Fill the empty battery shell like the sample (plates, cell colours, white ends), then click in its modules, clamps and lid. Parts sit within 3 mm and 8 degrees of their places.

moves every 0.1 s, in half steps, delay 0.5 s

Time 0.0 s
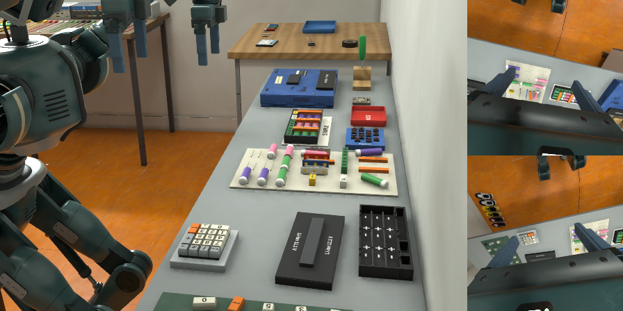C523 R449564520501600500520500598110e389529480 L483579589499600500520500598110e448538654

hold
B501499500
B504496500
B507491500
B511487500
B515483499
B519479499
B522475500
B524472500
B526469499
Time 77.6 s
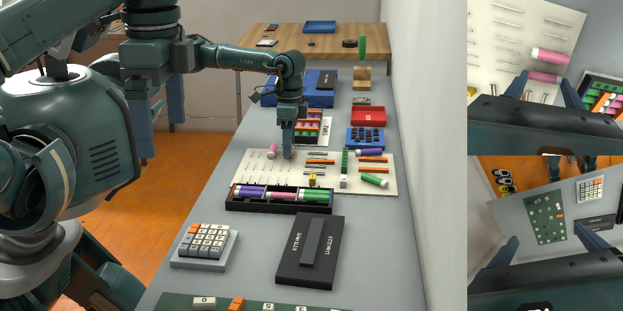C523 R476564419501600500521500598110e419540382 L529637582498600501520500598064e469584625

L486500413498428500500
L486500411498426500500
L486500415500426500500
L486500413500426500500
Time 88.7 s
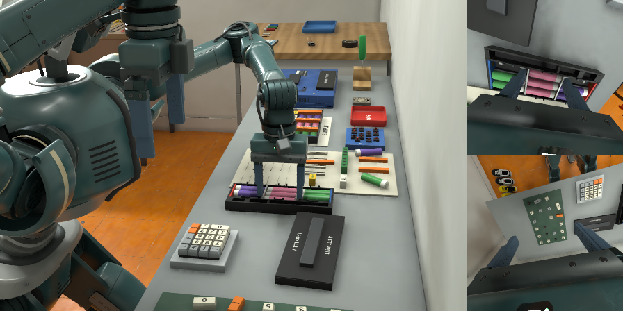C523 R476564419501600500521500598110e419540382 L519635518499600500402499520072e503570591

L591500588500490500500e494512513
L591500588500488500500e499508504
L589500587502488498500
L589500587502488498500
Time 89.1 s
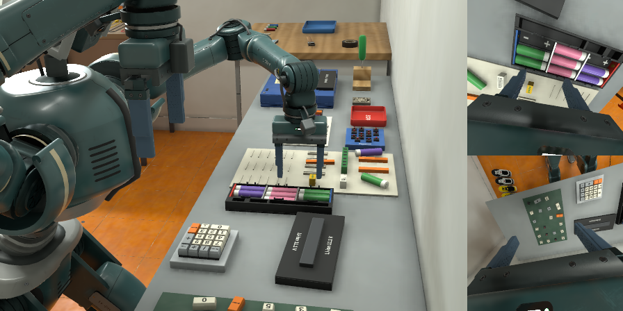C523 R476564419501600500521500598110e419540382 L535632534499600499401499512072e498571599

L589500585502488500500
L582500579500490500500
L572500567500492498500
L553504547502494498500
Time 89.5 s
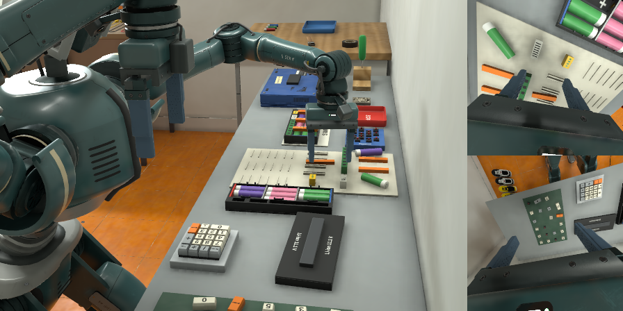C523 R476564419501600500521500598110e419540382 L552632551498600499400498505072e497573601

L534510530502496498500
L516508512
L506502503
hold
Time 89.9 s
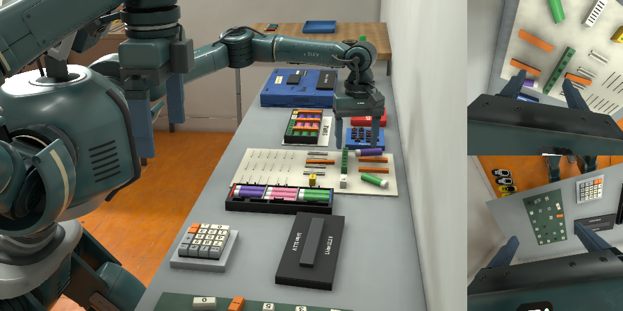C523 R476564419501600500521500598110e419540382 L570632569498600499400498497072e501575596

hold
L500510498
L500518498
L500522500
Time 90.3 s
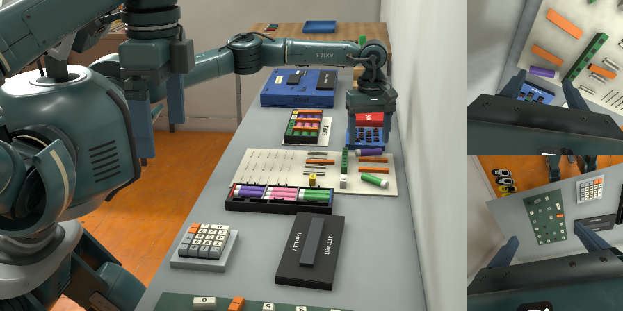C523 R476564419501600500521500598110e419540382 L578633577499600500400499493072e504577591

L500520500
L500516500
L500510500500500500460
L500504500500500500460
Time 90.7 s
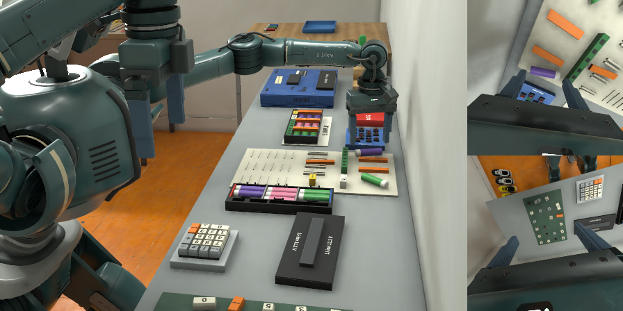C523 R476564419501600500521500598110e419540382 L578633577499600500400499493072e505577590

L500500500500500500460
L500500500500500500490
L500496500500500500490
L500474498500500500490
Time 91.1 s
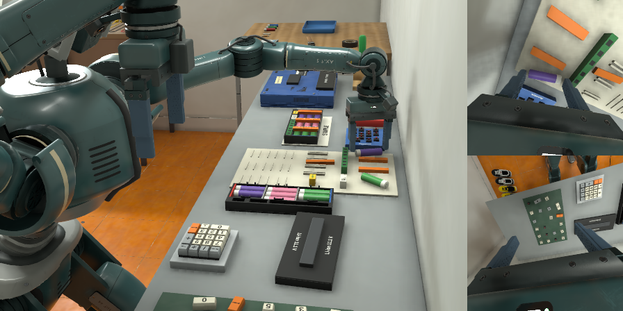C523 R476564419501600500521500598110e419540382 L578638577499600500400499493072e505579591

L493450493
L464448473500504500500
L431462451500508500500
L409480438500510500500e458478558
L399492427500510500500e462482548
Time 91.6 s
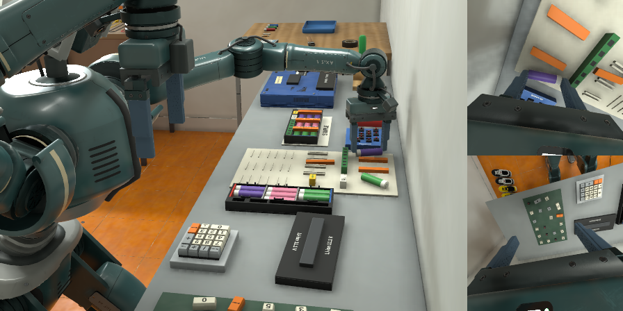C523 R476564419501600500521500598110e419540382 L578637577499600500400499493064e505579591

L394500424500510502500
L392500424498510502500
L392500424498510502500
L394500424498510502500
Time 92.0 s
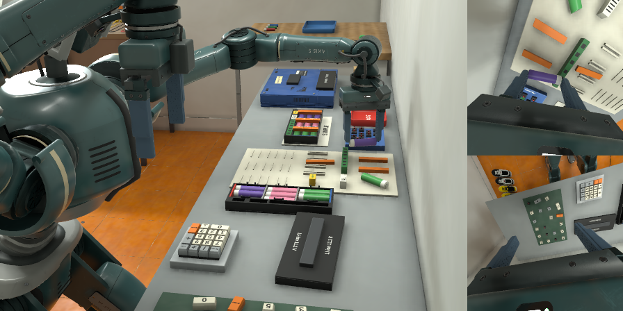C523 R476564419501600500521500598110e419540382 L571629571500600500400500496064e500574597

L394502424500510502500
L392502422500510502500e505482489
L394502422498510500500
L394502424498510502500
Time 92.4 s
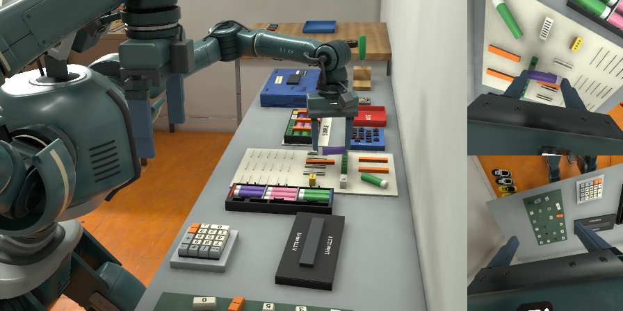C523 R476564419500600500521500598110e419540382 L549628555500600500400500504064e493572605

L401502429498510502500
L414504437500510502500
L439516456
L466526474
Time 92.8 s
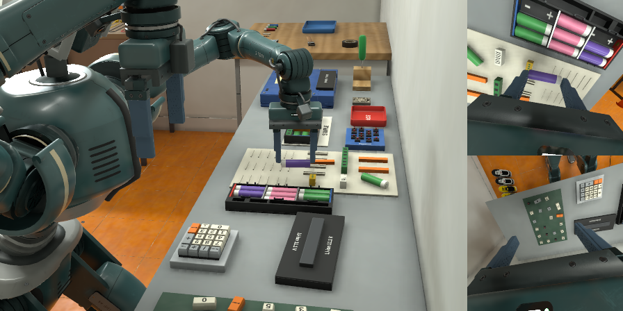C523 R476564419500600500521500598110e419540382 L527628539500600501401500511064e492570605

L484522490498502500500
hold
hold
hold
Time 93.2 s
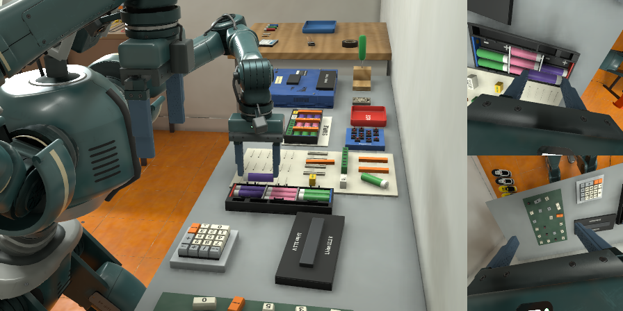C523 R476564419501600500521500598110e419540382 L506628524500600500402499519064e497566598

L500504500
L500510500e501498494
L500512500
L500508500
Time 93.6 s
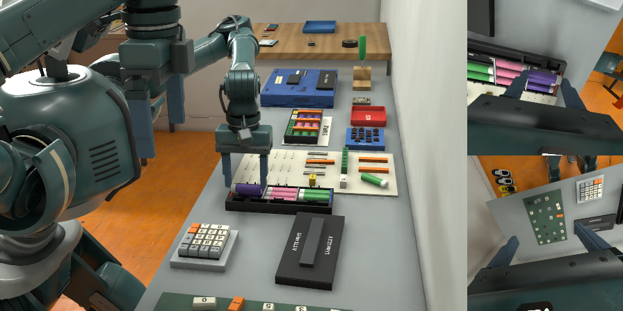C523 R476564419501600500521500598110e419540382 L501632521499600500402499520064e499567595

L502506500
L506504499
L504504499
L500506500
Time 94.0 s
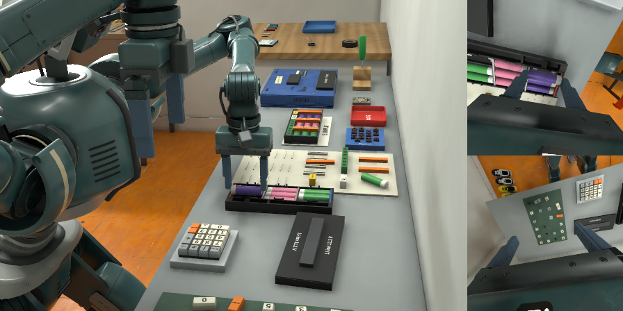C523 R476564419501600500521500598110e419540382 L501633521499600500402499520064e499567595

L498510500
L498514500
L498510500
hold
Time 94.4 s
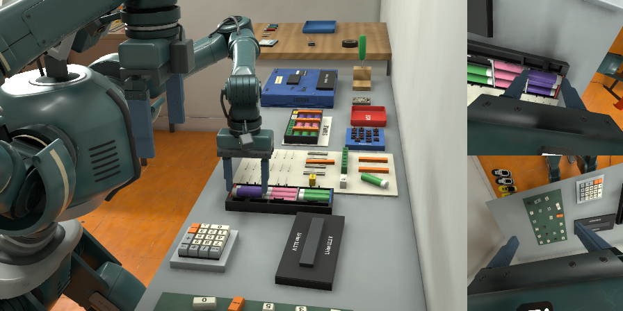C523 R476564419501600500521500598110e419540382 L502635521499600500402499520064e500567595

hold
L500500500502500500510
L500500500502500500508
hold
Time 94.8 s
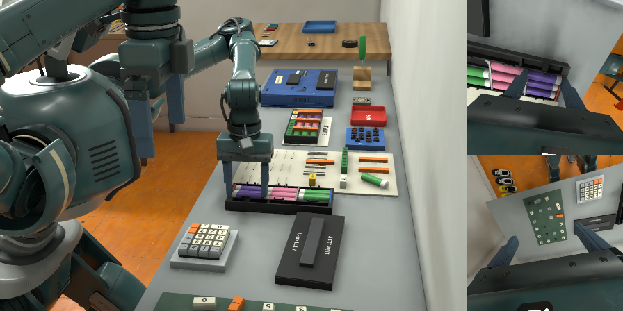C523 R476564419501600500521500598110e419540382 L502637521499600500402499520064e500569595

hold
L502496500498498500500
L508480503498492500500
L521464505500480500500
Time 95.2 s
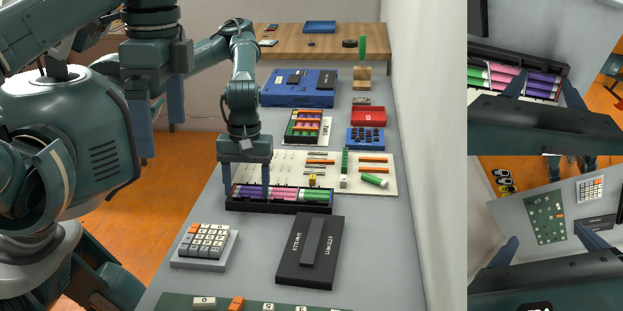C523 R476564419501600500521500598110e419540382 L502637521499600501402499520072e500569594

L544472508500458500503
L564488513500436500500e495494505
L577498517500424500500e496496503
L581498517500420500500e500498500
L581500517500420500500e503500495
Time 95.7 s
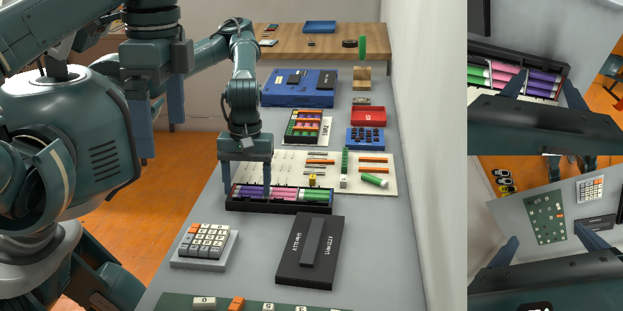C523 R476564419501600500521500598110e419540382 L503634521499600500401499516072e499567595

L581500517500420498500
L579502517500422498500
L581500517500422498500
L581500517500420498500
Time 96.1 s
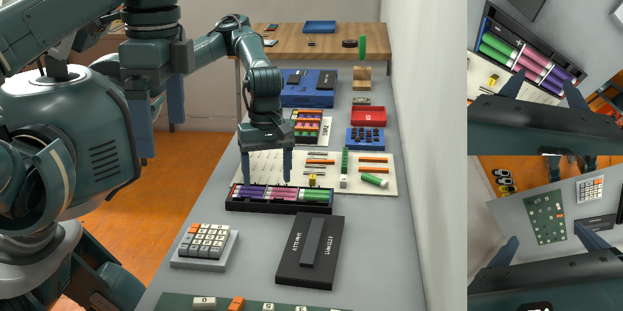C523 R476564419501600500521500598110e419540382 L517632524499600500405499469075e499567596

L581500517500420500500
L581500517500420500500e516494468
L581500517502420500500
L581498515502420498500
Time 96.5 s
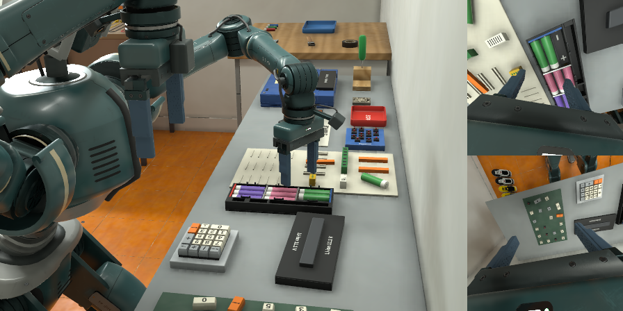C523 R476564419501600500521500598110e419540382 L534632528499600500439500421075e500567594

L579500517500422498500
L571500516500430498500
L562502513500438500500
L546506510500454500500
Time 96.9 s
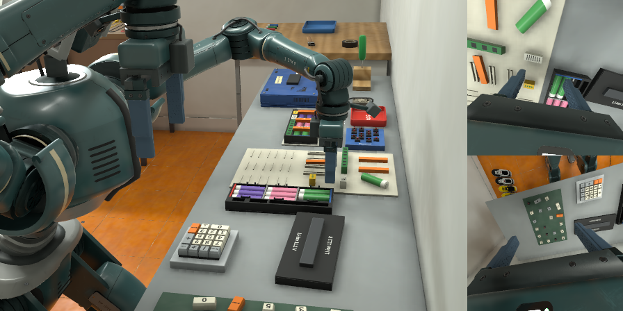C523 R476564419501600500521500598110e419540382 L550632531499600500487500401075e503567589

L529510506500472498500
R500500500 L515506504502486498500
hold
L500500500500500500500
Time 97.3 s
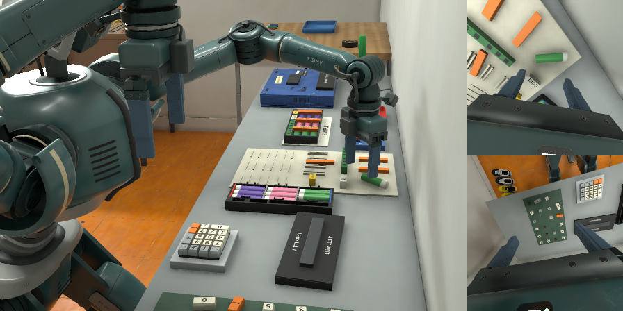C523 R476564419501600500521500598110e419540382 L566632535500600501543501410075e507568580

L500500500
hold
hold
L498508498
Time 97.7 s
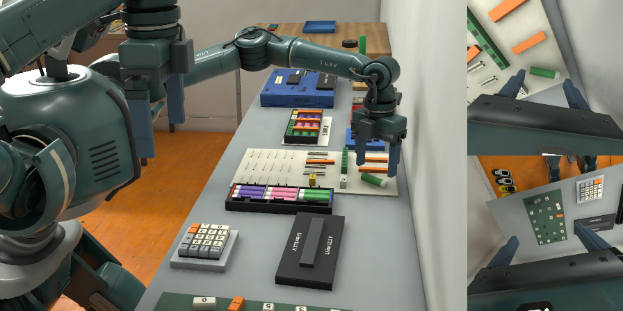C523 R476564419501600500521500598110e419540382 L573633537500600501564501423075e510571575

L496518499
L498524500
L500522500
L500516500
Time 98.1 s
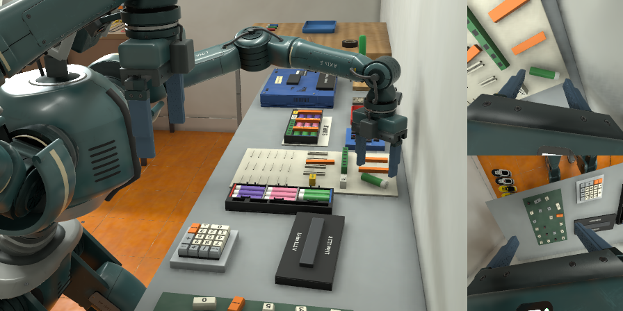C523 R476564419501600500521500598110e419540382 L574633537500600501564501423075e510571575

L500510500500500500460
L500504500500500500460
L500502500500500500460
L500500500500500500460
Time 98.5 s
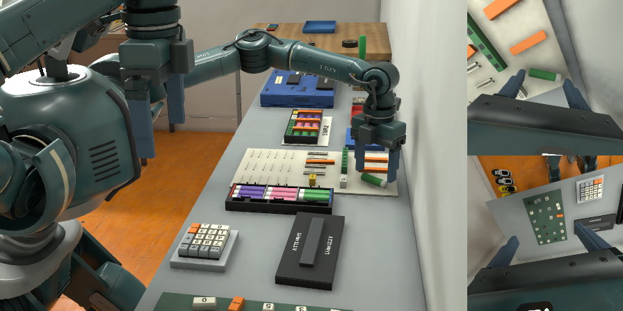C523 R476564419501600500521500598110e419540382 L573637536500600501564501423075e510572575

L500496500500500500490
L498476498500502500490
L495454497500508500490
L480452489500538500500
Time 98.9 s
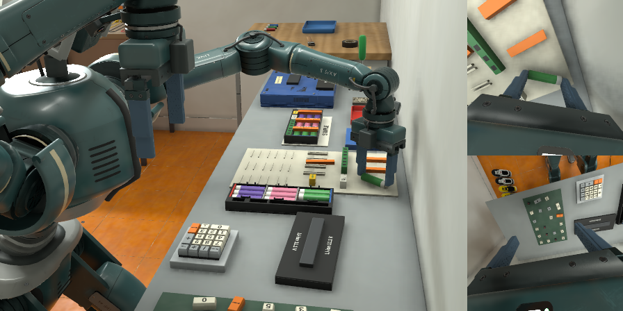C523 R476564419501600500521500598110e419540382 L573638536500600501564501423064e510573575

L465468479500568500500
L454484472500586500500
L451494470500592500500e489488522
L449500471500594500500e491492519
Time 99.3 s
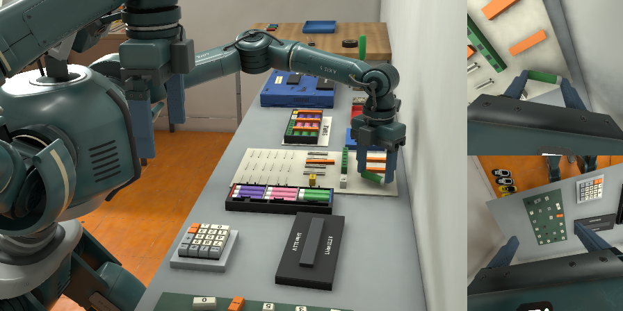C523 R476564419501600500521500598110e419540382 L573635536500600501563501422064e510572575

L449500471500594500500e492496517
L451500468500596500500e494498513
L451500470500596500500
L449500471500596502500
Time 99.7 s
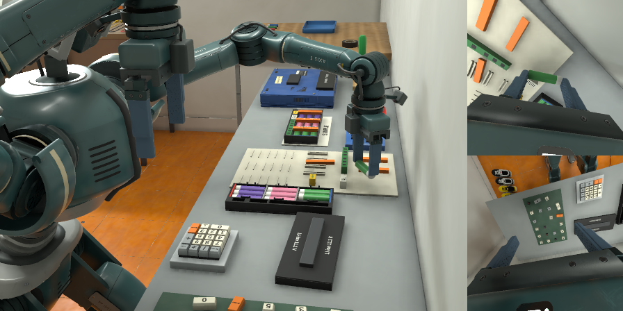C523 R476564419501600500521500598110e419540382 L565629531500600501517501401064e508568579

L449500471500594502500
L449500471500594502500
L451500470500592502500
L456500474500586502500e501500496
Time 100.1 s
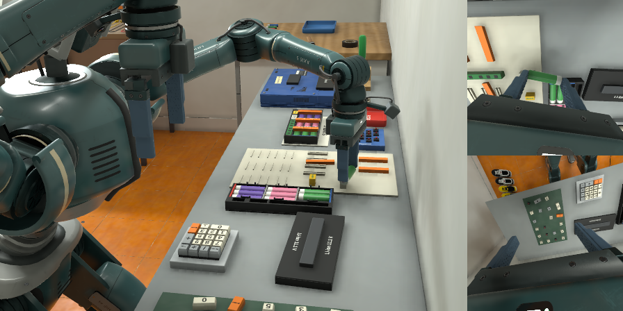C523 R476564419501600500521500598110e419540382 L553629524501600500441501420064e506567583

L460504477500574502500e501498496
L471510484500554500500
L482518490500532500500
L493514495500514500500
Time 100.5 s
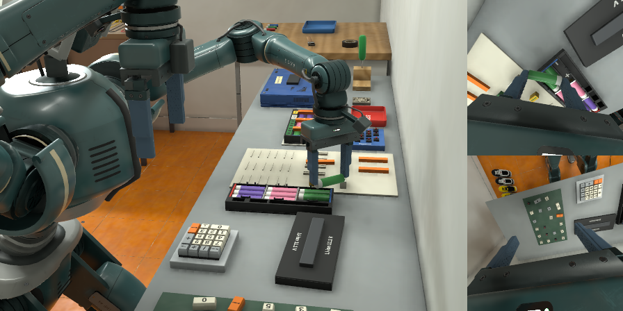C523 R476564419501600500521500598110e419540382 L542629518500600500403500477064e506568583

L500504498500504500500
hold
hold
L500506500
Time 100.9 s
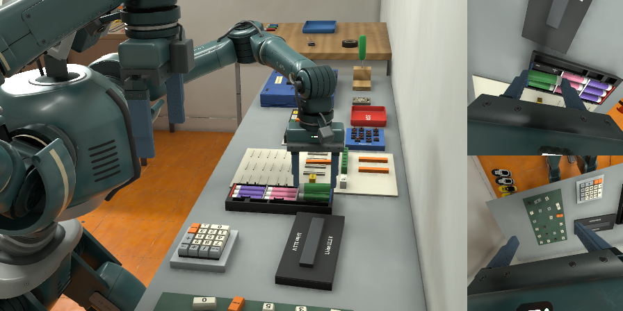C523 R476564419501600500521500598110e419540382 L536631514499600500402499518064e507569583

L502512498
L502514498
L500510500
L496506503
L494504503
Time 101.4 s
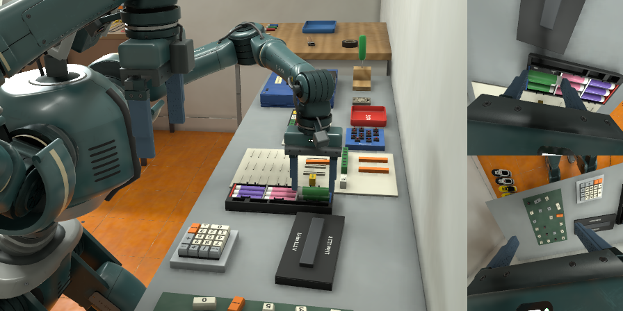C523 R476564419501600500521500598110e419540382 L536632514499600500402499520064e507569582

L498504500
L500506500
L502510500
L502514500
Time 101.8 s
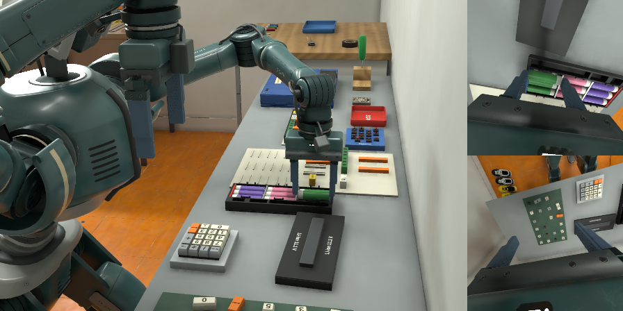C523 R476564419501600500521500598110e419540382 L536634513499600500402499520064e507570582

hold
hold
hold
L500500500498500502510
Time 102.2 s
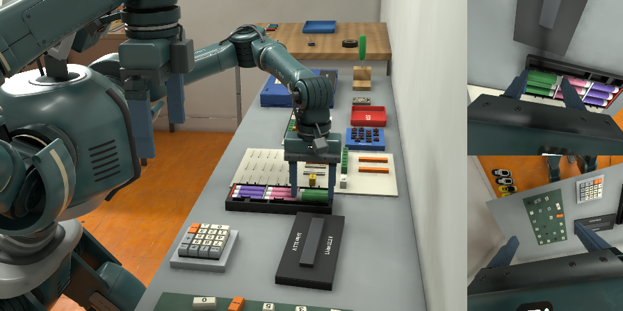C523 R476564419501600500521500598110e419540382 L536636514499600500402499520064e507571582

L500500500500500502508
L500500500500500500500
hold
L505488503500500500460
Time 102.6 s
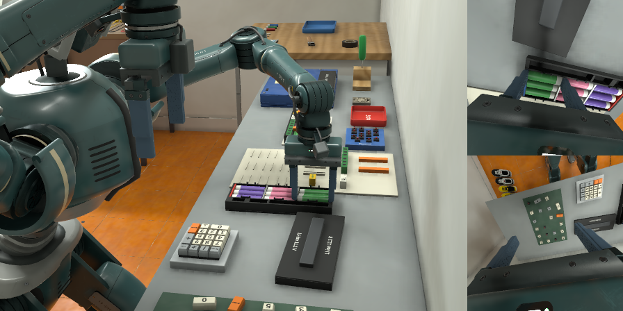C523 R476564419501600500521500598110e419540382 L536637514499600500402499520064e507572582

L512468512500500500460
L531464536500500500460
L556478567
L570496581500500500500
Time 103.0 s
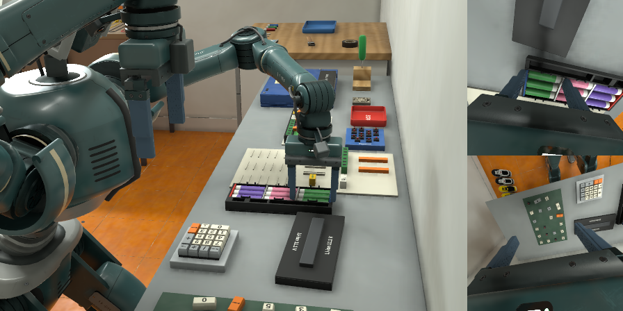C523 R476564419501600500521500598110e419540382 L536637514499600500402499520072e507572582

L570502581
L558502567e492504517
L541506545
L524506525
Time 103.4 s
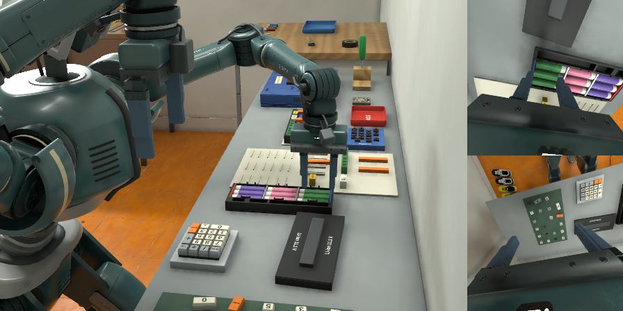C523 R476564419501600500521500598110e419540382 L540632519499600500402499520041e506570584

L508504511
hold
hold
hold
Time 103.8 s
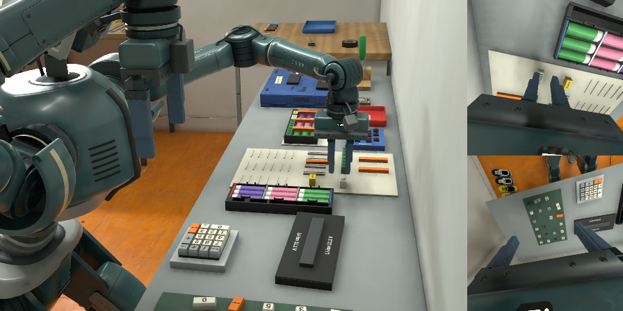C523 R476564419501600500521500598110e419540382 L555632535499600499402499520023e504573590

L500510500
L500518500
L500524500
L500522500
L500518500
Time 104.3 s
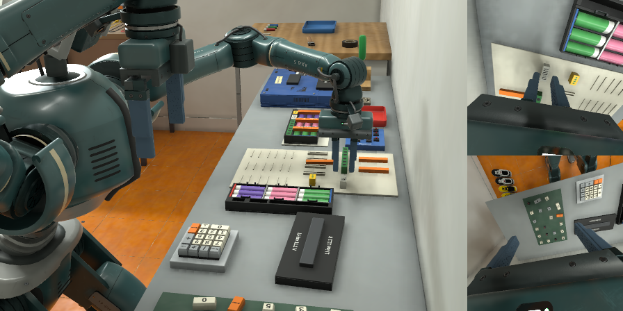C523 R476564419501600500521500598110e419540382 L556633537499600500402499520023e504573591

L500510500500500500477
hold
hold
hold
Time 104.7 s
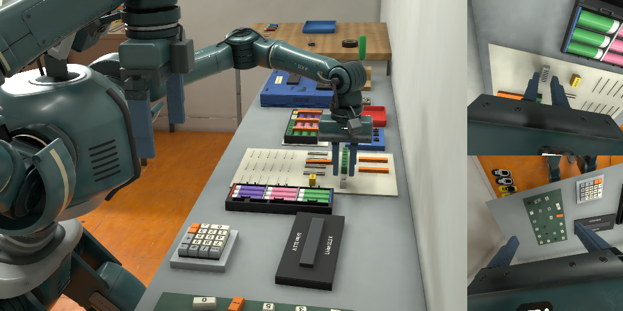C523 R476564419501600500521500598110e419540382 L556636537499600500402499520023e504574591

L500496500
L500476498
L494456497500494500500
L472454488500474500500
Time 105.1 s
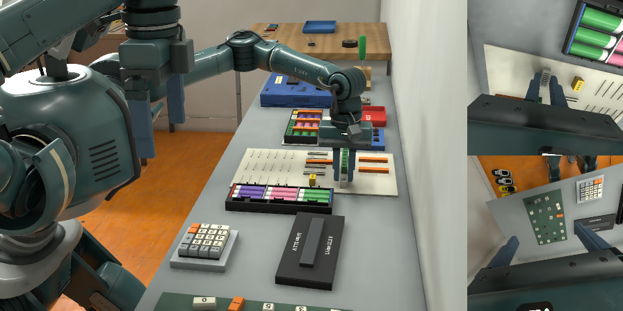C523 R476564419501600500521500598110e419540382 L556638537499600500402499520014e504575591

L448468477500452500500
L431482469500436500500e488478512
L424494464500430500500e487476510
L422500464500428500500
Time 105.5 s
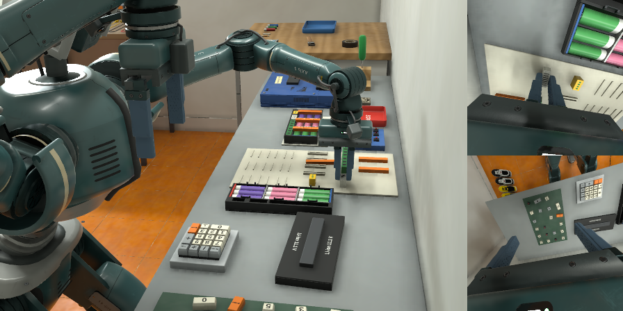C523 R476564419501600500521500598110e419540382 L556635537499600500402499519013e504573591

L424502464500426500500
L424502464500426500500
L422500462500426500500
L422500464498426502500
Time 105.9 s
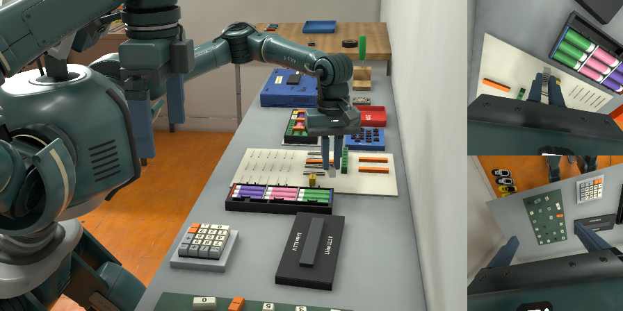C523 R476564419501600500521500598110e419540382 L544629531500600500402499482013e501569593

L427500466498430502500e502478484
L433500469500436502500e501472480
L442502472500444500500e503478477
L459512480500460500500
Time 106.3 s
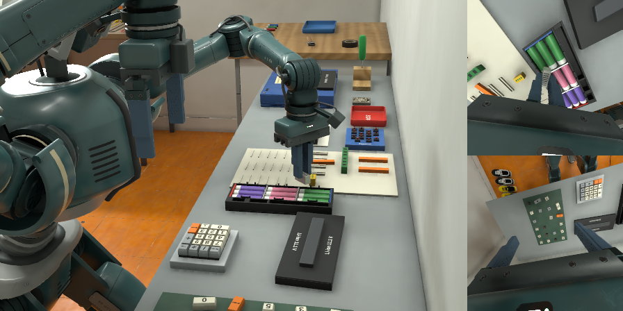C523 R476564419501600500521500598110e419540382 L530629525500600500420501440013e500567593

L476518489500476500500
L489514495
hold
hold
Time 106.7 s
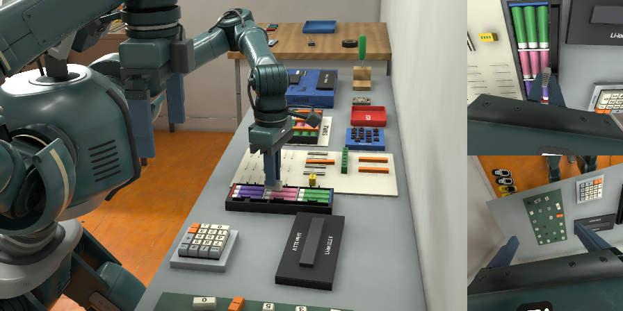C523 R476564419501600500521500598110e419540382 L514629517500600501460500408013e501562590

L500504498497498492500
L498508498494498483500
L498510498496500486500
L500508502
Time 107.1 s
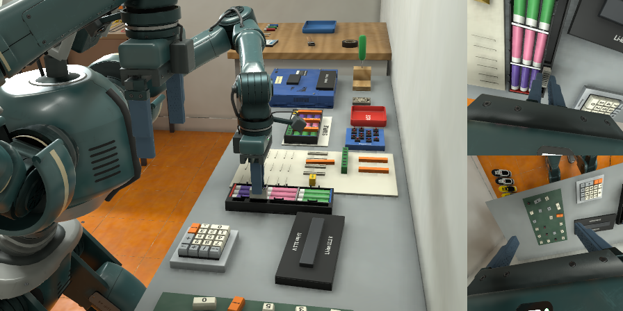C523 R476564419501600500521500598110e419540382 L508632514500600501480501402013e502561587

L503506504
L501504508
hold
L498504502
